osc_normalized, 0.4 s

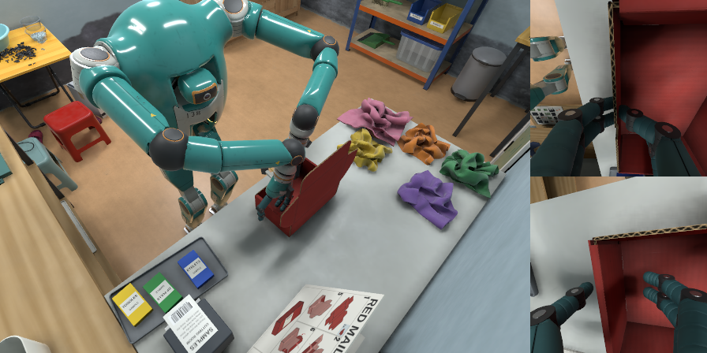R 509 -58 822, -2 -25 -97, 8 96 -25, 66, tips 0 -42 145, 12 40 146, -12 41 147. L 453 63 833, -3 -27 -96, 99 -10 0, 0, tips 0 6 144, 12 -8 146, -12 -7 145. Base. Camera 823 -436 1633, -41 45 -79, 72 69 2

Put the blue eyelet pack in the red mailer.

[-0.005, 0.000, 0.211, 0.000, 0.000, 0.000, -0.05, 0.000, 0.000, 0.000, 0.000, 0.000, 0.000, 0.000, 0.000, 0.000, 0.001, 0.002, 0.006, 0.000, 0.000, 0.000, 1.00, 0.000, 0.000, 0.000, 0.000, 0.000, 0.000, 0.000, 0.000, 0.000, 0.000, 0.000, 0.000]
